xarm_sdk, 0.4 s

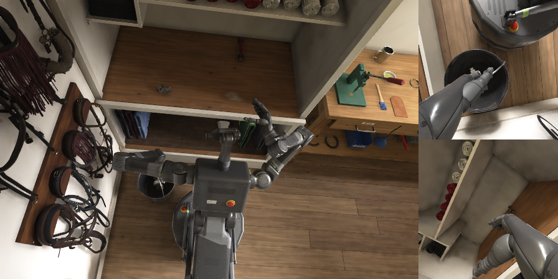R 387 -93 1153, 41 90 13, 91 -41 -1, 96, tips 15 -12 123, 21 106 124, 4 106 125, -13 107 122, -28 104 102. L 242 433 394, -53 63 -56, -13 59 79, 0, tips 64 -96 80, 23 -81 105, 5 -84 111, -13 -79 106, -32 -68 91. Camera -305 176 2212, 44 -7 -90, 5 -99 10
right.set_servo_cartesian([387.2, -93.0, 1152.8, -6.1, -82.5, -108.1])
right.set_gripper_position(850)
right.move_thumb(15.0, -12.0, 123.1)
right.move_index(21.1, 105.6, 124.2)
right.move_middle(4.0, 106.3, 125.3)
right.move_ring(-12.5, 106.7, 121.6)
right.move_little(-28.1, 104.4, 102.2)
left.set_servo_cartesian([241.5, 433.3, 393.8, 125.3, -13.2, -149.4])
left.set_gripper_position(0)
left.move_thumb(64.3, -95.8, 79.7)
left.move_index(23.3, -80.6, 104.8)
left.move_middle(4.8, -84.1, 110.9)
left.move_ring(-12.9, -78.8, 106.0)
left.move_little(-32.1, -68.1, 90.8)

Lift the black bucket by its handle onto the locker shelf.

right.set_servo_cartesian([387.4, -92.8, 1152.7, -6.3, -82.6, -107.9])
left.set_servo_cartesian([237.9, 442.5, 431.5, 124.2, -15.2, -149.2])
left.move_thumb(64.2, -96.0, 78.8)
left.move_index(23.3, -80.5, 104.8)
left.move_middle(4.9, -83.6, 110.7)
left.move_ring(-12.7, -78.2, 106.2)
left.move_little(-32.1, -69.1, 90.8)
